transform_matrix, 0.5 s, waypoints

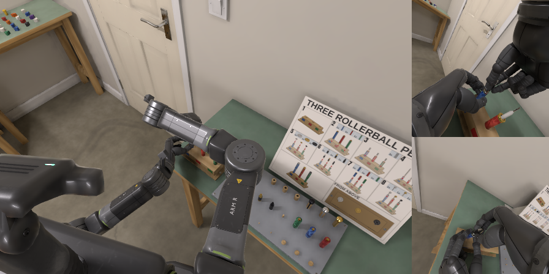R 567 6 101, 0 1 -100, 78 -62 0, 3, tips 14 36 125, 25 56 126, 6 52 124, -10 42 56, -22 42 51. L 564 8 59, 73 -61 -31, -64 -77 0, 10, tips 15 -34 124, 23 -59 125, 6 -60 125, -10 -43 56, -22 -42 51. Base. Camera 17 -259 868, 57 21 -79, 29 -96 -5
right matrix: 0.623 0.782 0.003 0.567 0.782 -0.623 0.007 0.006 0.007 -0.002 -1.000 0.101; gripper: 0.003; thumb: 0.014 0.036 0.125; index: 0.025 0.056 0.126; middle: 0.006 0.052 0.124; ring: -0.010 0.042 0.056; little: -0.022 0.042 0.051
left matrix: 0.237 -0.639 0.732 0.564 -0.192 -0.769 -0.610 0.008 0.952 0.004 -0.305 0.059; gripper: 0.010; thumb: 0.015 -0.034 0.124; index: 0.023 -0.059 0.125; middle: 0.006 -0.060 0.125; ring: -0.010 -0.043 0.056; little: -0.022 -0.042 0.051
base: 0.000 0.000 0.000

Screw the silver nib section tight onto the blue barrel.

right matrix: 1.000 0.027 -0.007 0.565 0.027 -1.000 -0.004 0.007 -0.007 0.004 -1.000 0.102; gripper: 0.000; thumb: 0.020 0.050 0.121; index: 0.023 0.048 0.123; middle: 0.006 0.049 0.122; ring: -0.011 0.042 0.056
left matrix: 0.237 -0.641 0.731 0.562 -0.192 -0.768 -0.611 0.008 0.952 0.004 -0.305 0.059; gripper: 0.000; thumb: 0.014 -0.043 0.121; index: 0.023 -0.054 0.124; middle: 0.005 -0.052 0.122
